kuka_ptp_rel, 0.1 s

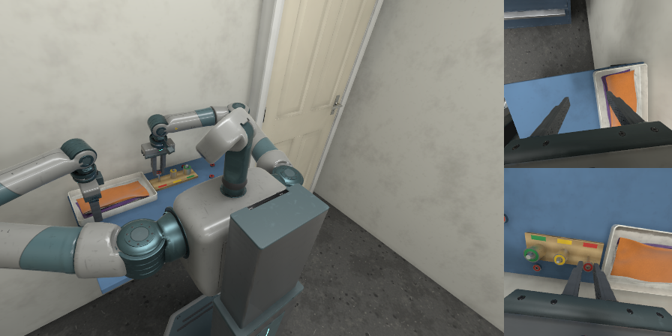R joints 98 17 -95 101 -93 85 -97, 609 -5 874, 17 0 -98, 0 100 0, 25. L joints 97 61 -82 137 92 -94 -14, 461 285 911, 17 0 -99, 99 1 17, 90. Torso joints 575. Base. Camera -339 334 1620, 59 -57 -57, -62 -77 14

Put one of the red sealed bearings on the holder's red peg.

R: PTP_REL {A1 -0.11, A2 0.04, A3 -0.06, A4 -0.05, A5 -0.11, A6 -0.08, A7 -0.08}
R: GRIP(18.5)
